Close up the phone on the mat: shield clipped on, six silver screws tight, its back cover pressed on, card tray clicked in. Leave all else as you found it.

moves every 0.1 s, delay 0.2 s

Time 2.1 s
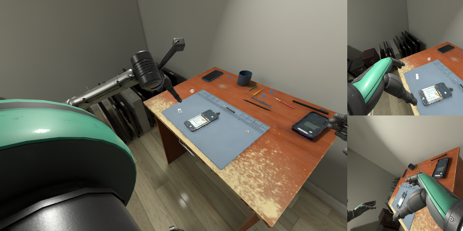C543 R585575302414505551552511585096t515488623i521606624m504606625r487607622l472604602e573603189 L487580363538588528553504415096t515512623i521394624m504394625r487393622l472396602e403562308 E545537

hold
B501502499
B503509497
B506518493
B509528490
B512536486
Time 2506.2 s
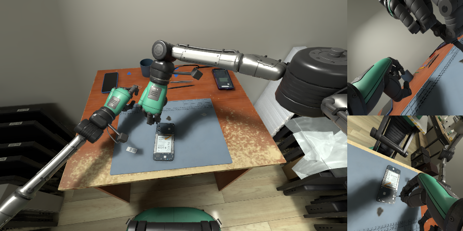C552 R488600324494599512465509407000t512538624i521548622m504555623r491533567l481534562e563536298 L463605353527564572461576448011t517471607i518435608m506457574r490460566l479460560e402585232 E500544

hold
hold
hold
R500499499500502500500
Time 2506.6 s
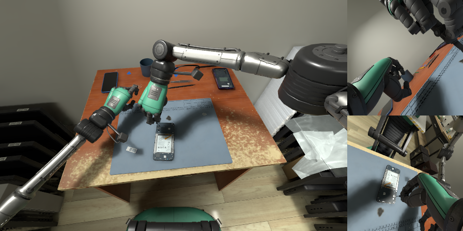C552 R488600324494599512465509407000t512538624i521548622m504555623r491533567l481534562e563535298 L463605353527564572461576448011t517471607i518435608m506457574r490460566l479460560e402585232 E500544

R499499499500504500500
hold
hold
hold
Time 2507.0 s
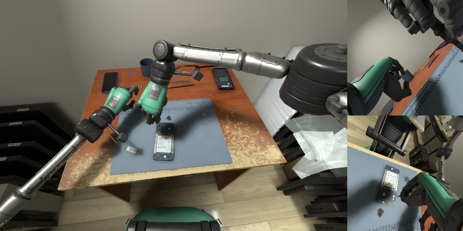C552 R488600324494599512461509408000t512538624i521548622m504555623r491533567l481534562e564535298 L463605353527564572461576448011t517471607i518435608m506457574r490460566l479460560e402585232 E500544

R500500500500502500500
R500500500500503500500
R501500500500503500500
hold
hold
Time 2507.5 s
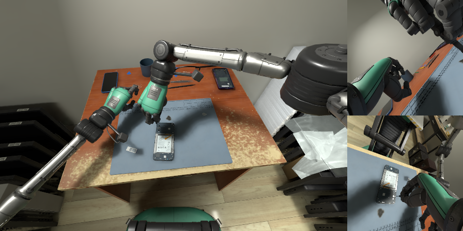C552 R488600324494599513459509409000t512538624i521548622m504555623r491533567l481534562e565535298 L463605353527564572461576448011t517471607i518435608m506457574r490460566l479460560e402585232 E500544

hold
R499499499500502500500
R499499499500503500500
R500499500500503500500
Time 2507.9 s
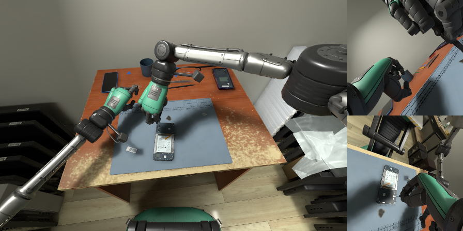C552 R488600324495599513457509410000t512538624i521548622m504555623r491533567l481534562e565535297 L463605353527564572461576448011t517471607i518435608m506457574r490460566l479460560e402585232 E500544

R500500500
hold
hold
hold
R500499499500502500500
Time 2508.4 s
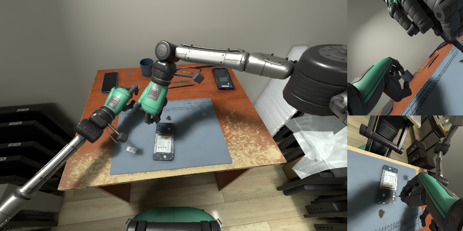C552 R488600324495599513455509411000t512538624i521548622m504555623r491533567l481534562e566535297 L463605353527564572461576448011t517471607i518435608m506457574r490460566l479460560e402585232 E500544

R500499499500503500500
R501500500500503500500
hold
R500500500
hold
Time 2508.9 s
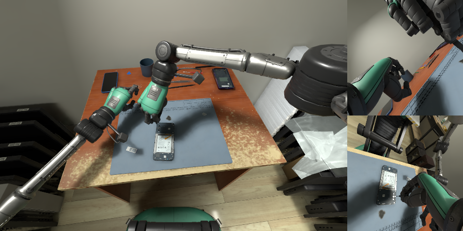C552 R488600324495599513452509413000t512538624i521548622m504555623r491533567l481534562e567536297 L463605353527564572461576448011t517471607i518435608m506457574r490460566l479460560e402585232 E500544

hold
hold
R500500500
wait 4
R500500500
hold
hold
hold
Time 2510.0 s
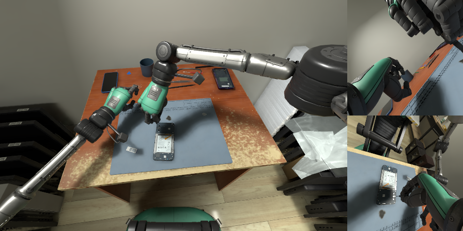C552 R488600324495599513452509413000t512538624i521548622m504555623r491533567l481534562e566536297 L463605353527564572461576448011t517471607i518435608m506457574r490460566l479460560e402585232 E500544

R500499499
R500498499500501500500
R500498500500502500500
R500499500500504500500
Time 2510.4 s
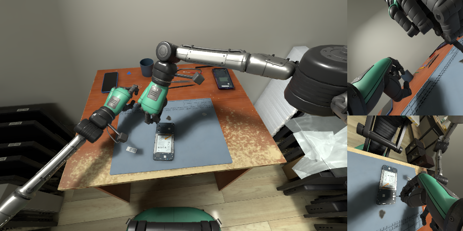C552 R488600324495599513452509413000t512538624i521548622m504555623r491533567l481534562e567536297 L463605353527564572461576448011t517471607i518435608m506457574r490460566l479460560e402585232 E500544

R500500500500504500500
R501500499500503500500
hold
R500500500
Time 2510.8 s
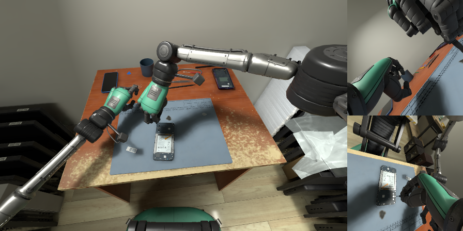C552 R488600324496599513448509415000t512538624i521548622m504555623r491533567l481534562e568536297 L463605353527564572461576448011t517471607i518435608m506457574r490460566l479460560e402585232 E500544

hold
hold
R500500499500502500500
R500500499500503500500
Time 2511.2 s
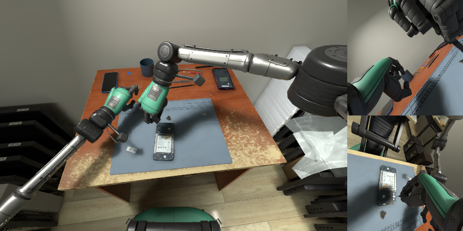C552 R488600324496599513447509415000t512538624i521548622m504555623r491533567l481534562e568536297 L463605353527564572461576448011t517471607i518435608m506457574r490460566l479460560e402585232 E500544

R500500500500503500500
hold
R500499500
hold
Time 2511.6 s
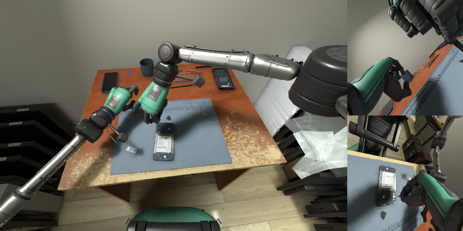C552 R488600324497599513445509417000t512538624i521548622m504555623r491533567l481534562e568536297 L463605353527564572461576448011t517471607i518435608m506457574r490460566l479460560e402585232 E500544

hold
R500500500500502500500
R500500500500503500500
R500500499500503500500
hold
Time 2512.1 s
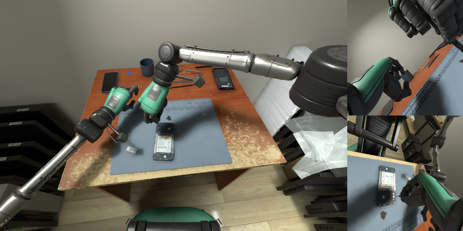C552 R488600324497599513443509419000t512538624i521548622m504555623r491533567l481534562e569536297 L463605353527564572461576448011t517471607i518435608m506457574r490460566l479460560e402585232 E500544

hold
hold
R500499500500502500500
R500499500500503500500
R500500500500503500500
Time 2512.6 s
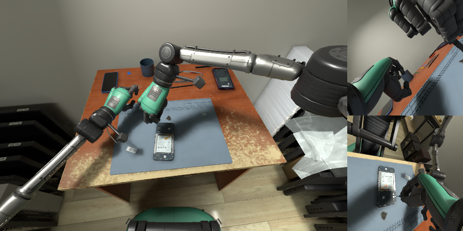C552 R488600324497599513442509419000t512538624i521548622m504555623r491533567l481534562e570536297 L463605353527564572461576448011t517471607i518435608m506457574r490460566l479460560e402585232 E500544

hold
hold
hold
hold
